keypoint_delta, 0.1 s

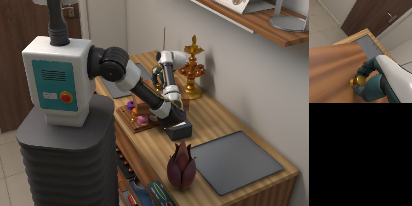R 38 926 1539, 1 100 6, -66 -4 75, 14, tips 15 33 124, 24 62 125, 5 62 125, -10 42 56, -22 42 51. Base. Camera 1924, 1 56 83, 100 -2 0

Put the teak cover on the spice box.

R462498516492499513505500487t501518494i498490497m500490496r500500500l500500500 B500500500
